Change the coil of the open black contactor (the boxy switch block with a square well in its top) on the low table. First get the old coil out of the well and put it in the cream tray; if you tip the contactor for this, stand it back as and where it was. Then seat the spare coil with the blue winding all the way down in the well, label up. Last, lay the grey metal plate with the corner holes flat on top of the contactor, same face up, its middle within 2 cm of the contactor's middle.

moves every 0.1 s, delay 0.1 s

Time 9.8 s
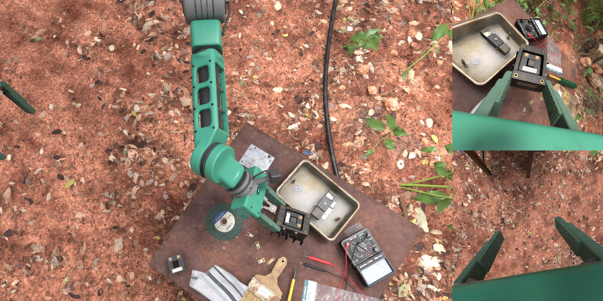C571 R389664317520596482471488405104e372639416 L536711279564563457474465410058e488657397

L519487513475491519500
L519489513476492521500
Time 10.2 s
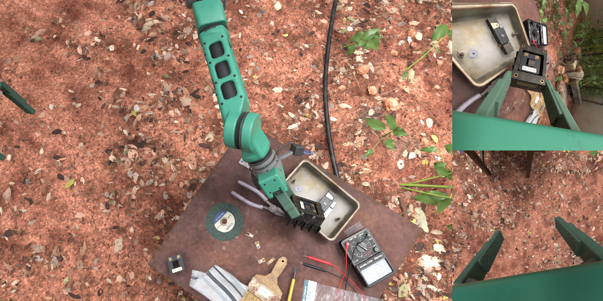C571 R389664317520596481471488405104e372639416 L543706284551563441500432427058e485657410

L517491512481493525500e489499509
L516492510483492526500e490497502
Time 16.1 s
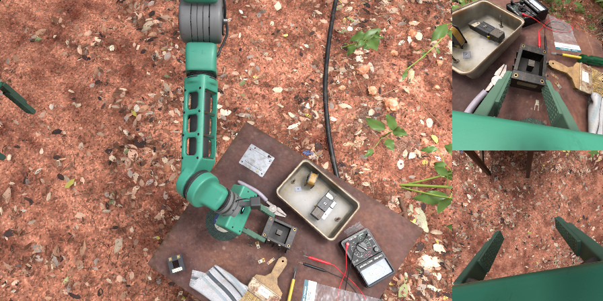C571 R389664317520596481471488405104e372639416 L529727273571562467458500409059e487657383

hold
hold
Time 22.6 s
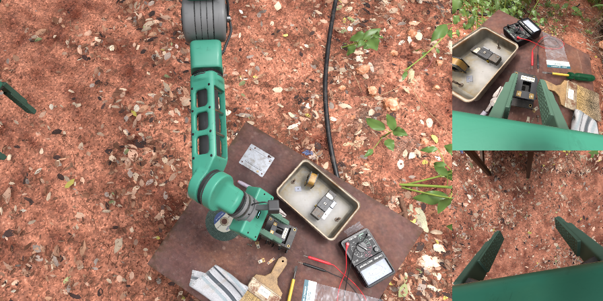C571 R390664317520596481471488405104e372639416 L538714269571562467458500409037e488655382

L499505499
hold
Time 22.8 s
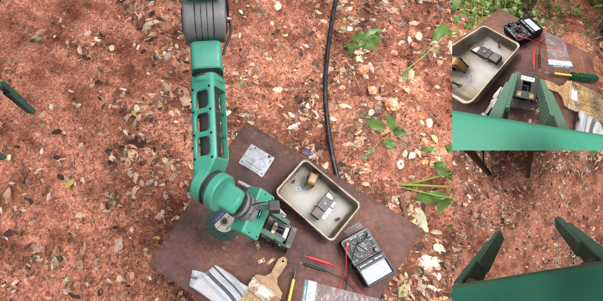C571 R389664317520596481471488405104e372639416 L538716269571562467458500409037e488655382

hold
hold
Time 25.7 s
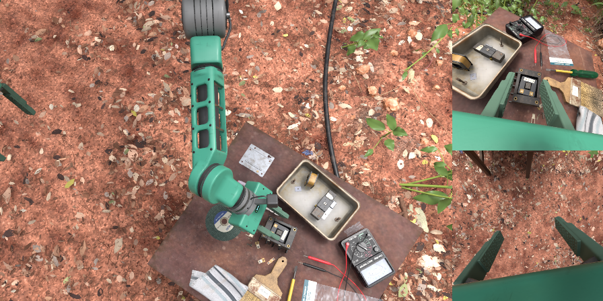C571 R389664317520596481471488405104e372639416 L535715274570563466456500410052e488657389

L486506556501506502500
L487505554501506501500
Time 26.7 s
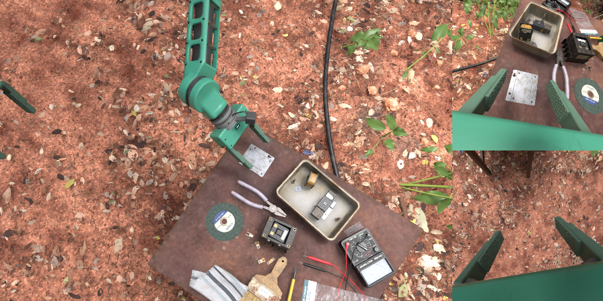C571 R389664317520596482471488405104e372639416 L523722323562567458444500417079e490649439

hold
L500501501
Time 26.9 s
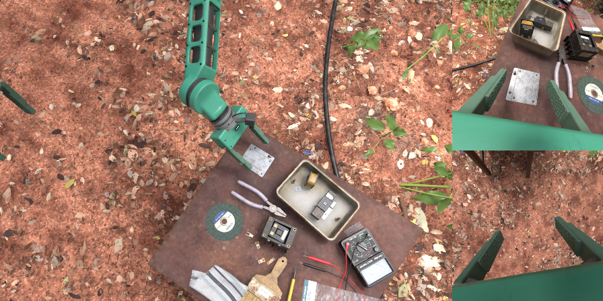C571 R389664317520596481471488405104e372639416 L523724323562567458444500417079e490650439

hold
hold
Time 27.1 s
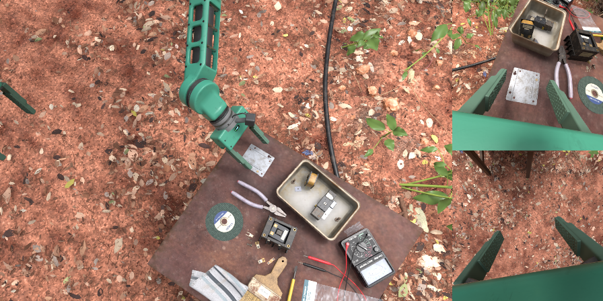C571 R389664317520596481471488405104e372639416 L523724323562567458444500417079e490650439

hold
L501504499
L502509499
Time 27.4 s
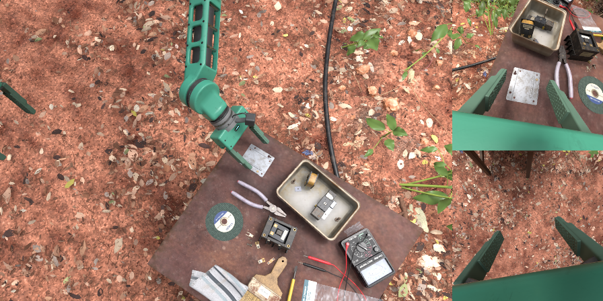C571 R389664317520596481471488405104e372639416 L523724323562567458444500417079e490650439

L504517498
L505521496500499500500
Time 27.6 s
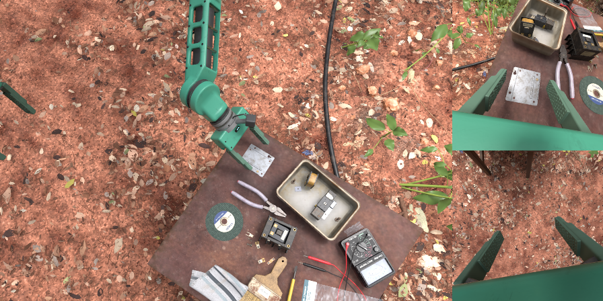C571 R389664317520596481471488405104e372639416 L523726323562567458444500417079e489650438

L504519497
L501512498
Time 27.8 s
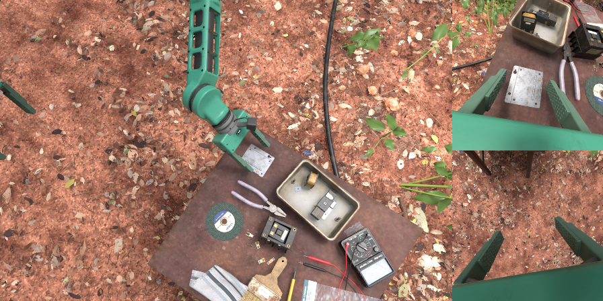C571 R389664317520596481471488405104e372639416 L525730323562567459445500417079e488652436

L500507500
L500503501
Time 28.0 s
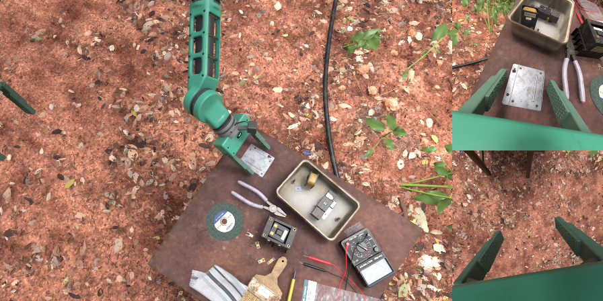C571 R389664317520596481471488405104e372639416 L525733322562567459445500417079e488652434

hold
hold
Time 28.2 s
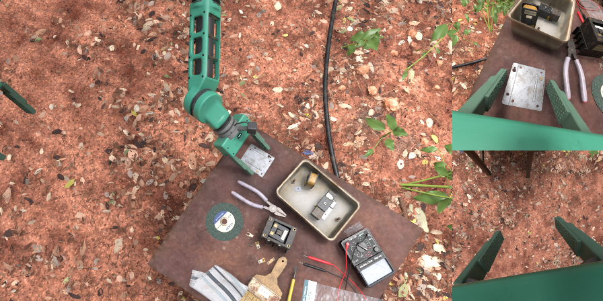C571 R389664317520596481471488405104e372639416 L525734322562567459445500417079e488653434

L500501501500500500488
L500502501
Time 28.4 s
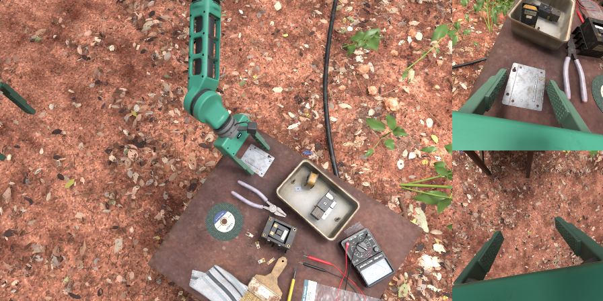C571 R389664317520596481471488405104e372639416 L525734322562567459445500417079e488652434

hold
hold
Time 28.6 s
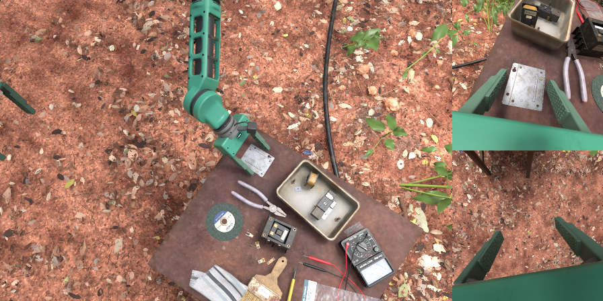C571 R389664317520596481471488405104e372639416 L525734322562566459445500417079e488653434

hold
hold
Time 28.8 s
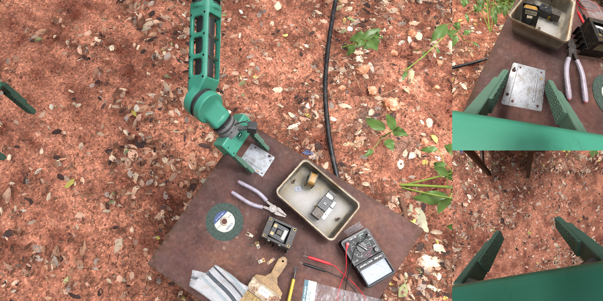C571 R389664317520596481471488405104e372639416 L525734322562566459445500417071e488653434

hold
L500501500500500500495
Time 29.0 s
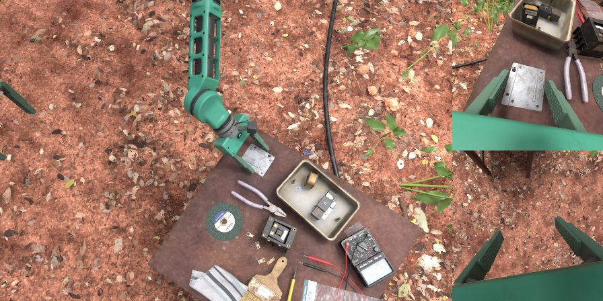C571 R389664317520596481471488405104e372639416 L525734322562566459445500416071e488653434

hold
hold
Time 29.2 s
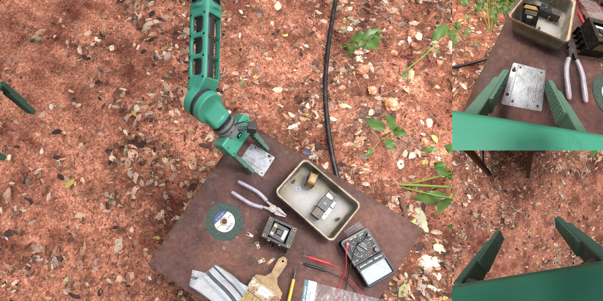C571 R389664317520596481471488405104e372639416 L525734322563566459445500416070e488653434

hold
L499495500
L498488500
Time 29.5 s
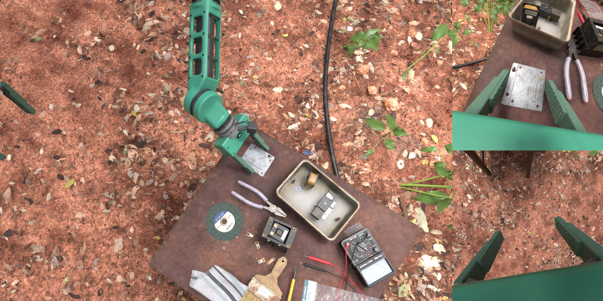C571 R389664317520596481471488405104e372639416 L525734322562566459445500416070e488653434

L498474500
L498464500
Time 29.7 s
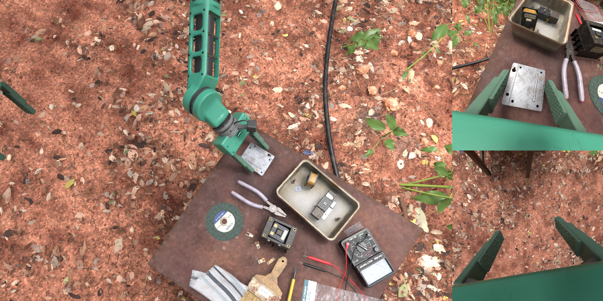C571 R389664317520596481471488405104e372639416 L525731322562567459445500417070e488652435

L500460492500499500500
L503464481500498500500
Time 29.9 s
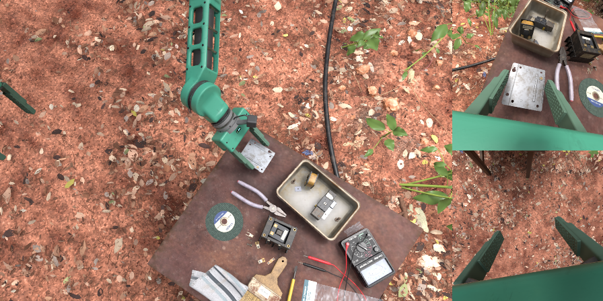C571 R389664317520596481471488405104e372639416 L524723322562567459445500416070e489650437

L507477467500497500500
L510489458500495500500
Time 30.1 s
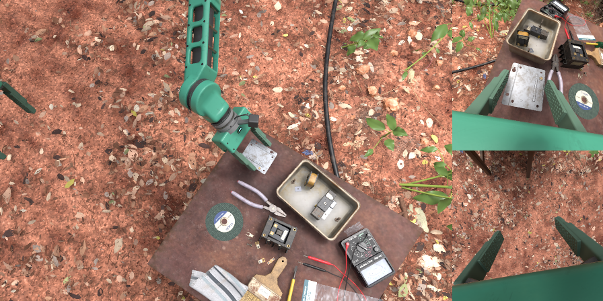C571 R389664317520596481471488405104e372639416 L525716318563567460446500416070e489650436

L512497454500495500500
L513499454500495500500
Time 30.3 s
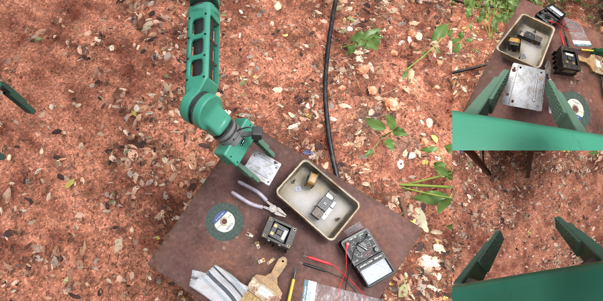C571 R389664317520596481471488405104e372639416 L527715309564567463450500414070e488653428

L513500455500495500500
L512499456500495500500
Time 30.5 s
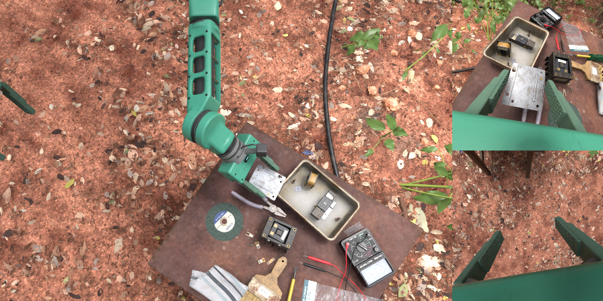C571 R389664317520596481471488405104e372639416 L530715299566567465453500412070e487656417

L510499460500496500500
L509500466500497500500
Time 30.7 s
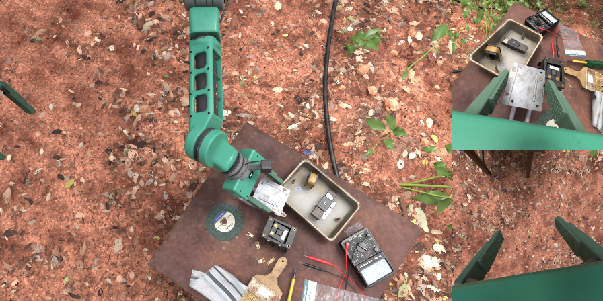C571 R389664317520596481471488405104e372639416 L532714290567567467456500410070e487657406

L506500479500498500500
L503500490
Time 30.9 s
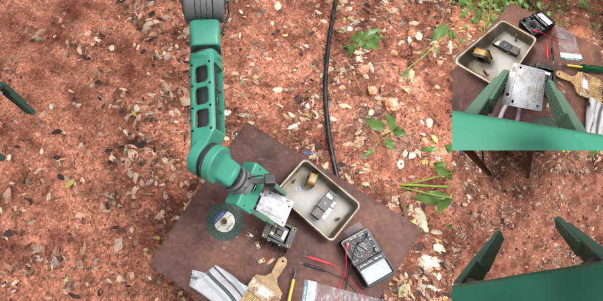C571 R389664317520596481471488405104e372639416 L534714283568567469458500409070e487657398

L501500498
L500500500
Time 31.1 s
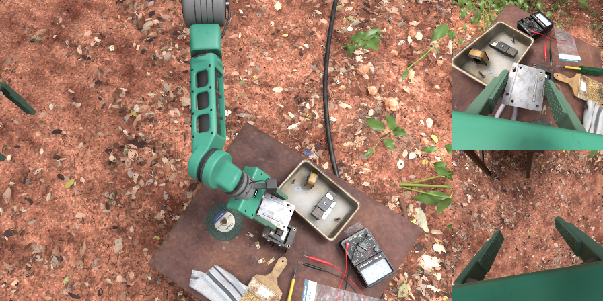C571 R389664317520596481471488405104e372639416 L534715282568567469458500409070e488657395

hold
hold
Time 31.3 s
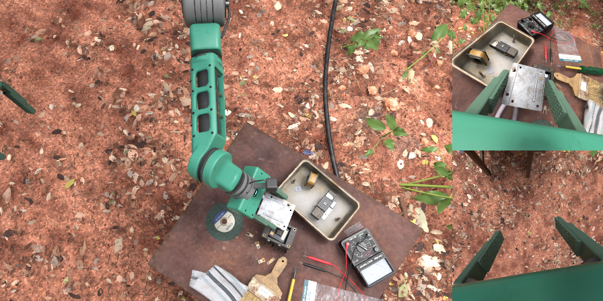C571 R389664317520596481471488405104e372639416 L534715282568567469458500409070e488657395

hold
L501501496
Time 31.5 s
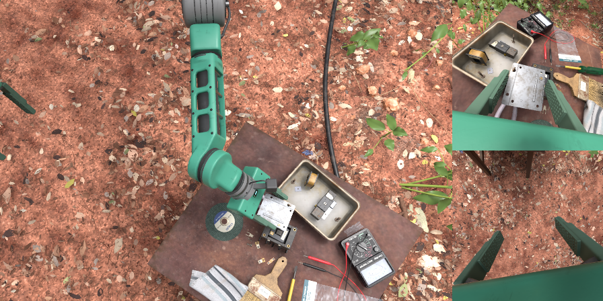C571 R389664317520596481471488405104e372639416 L534714282568567469458500409070e488657395

L502502490
L504503481
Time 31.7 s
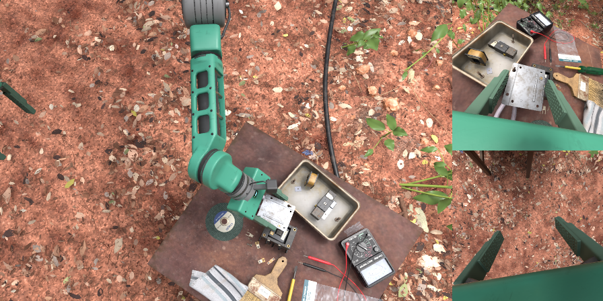C571 R389664317520596481471488405104e372639416 L535715281568567469458500409070e488657394

L506505474
L506509475
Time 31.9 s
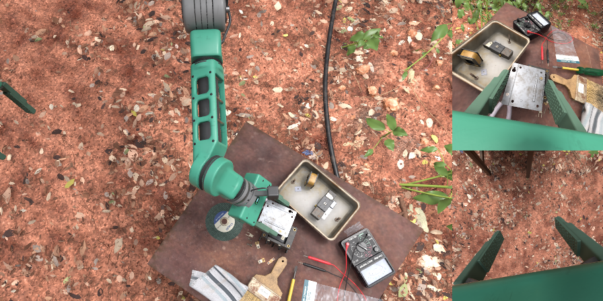C571 R389664317520596481471488405104e372639416 L536716276568567469458500409070e488657390

L504512480
L502512490
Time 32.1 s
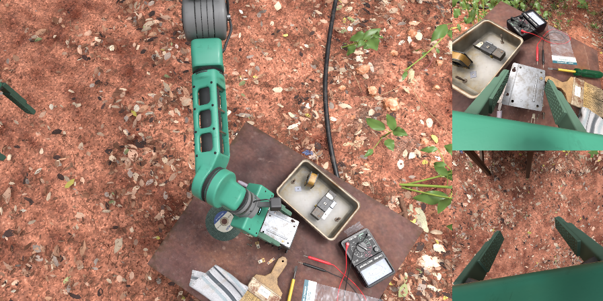C571 R389664317520596481471488405104e372639416 L537718271568567469458500409070e488656384

L501510497
L500506501
